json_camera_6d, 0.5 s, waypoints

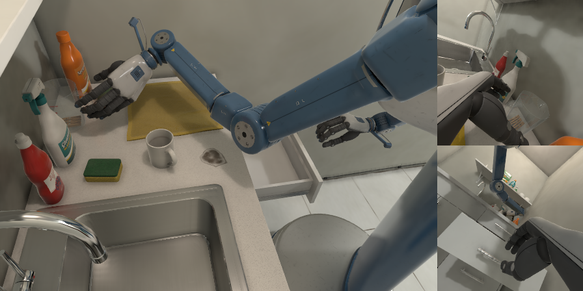R 459 -20 1303, -80 51 31, -57 -50 -66, 30, tips 21 41 177, 30 92 178, 6 92 178, -18 93 173, -39 95 156. L -404 -174 955, -90 29 34, 4 -71 70, 132, tips 22 10 177, 30 -143 178, 6 -144 178, -18 -144 173, -39 -138 150. Camera 989, 3 -70 -71
{"right": {"position": [0.459, -0.020, 1.303], "rotation": [0.180, 0.704, -0.687, -0.566, -0.497, -0.657], "gripper": 0.030, "thumb": [0.021, 0.041, 0.177], "index": [0.030, 0.092, 0.178], "middle": [0.006, 0.092, 0.178], "ring": [-0.018, 0.093, 0.173], "little": [-0.039, 0.095, 0.156]}, "left": {"position": [-0.404, -0.174, 0.955], "rotation": [-0.443, -0.644, -0.624, 0.040, -0.710, 0.704], "gripper": 0.132, "thumb": [0.022, 0.010, 0.177], "index": [0.030, -0.143, 0.178], "middle": [0.006, -0.144, 0.178], "ring": [-0.018, -0.144, 0.173], "little": [-0.039, -0.138, 0.150]}}

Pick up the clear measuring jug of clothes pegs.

{"right": {"position": [0.459, -0.020, 1.303], "rotation": [0.181, 0.704, -0.686, -0.567, -0.496, -0.658], "gripper": 0.030, "thumb": [0.021, 0.040, 0.177], "index": [0.030, 0.092, 0.178], "middle": [0.006, 0.092, 0.178], "ring": [-0.018, 0.093, 0.173], "little": [-0.039, 0.095, 0.155]}, "left": {"position": [-0.500, -0.147, 0.967], "rotation": [-0.443, -0.641, -0.627, 0.039, -0.712, 0.701], "gripper": 0.132, "thumb": [0.021, 0.010, 0.176], "index": [0.030, -0.143, 0.178], "middle": [0.006, -0.144, 0.178], "ring": [-0.018, -0.144, 0.173], "little": [-0.040, -0.143, 0.148]}}
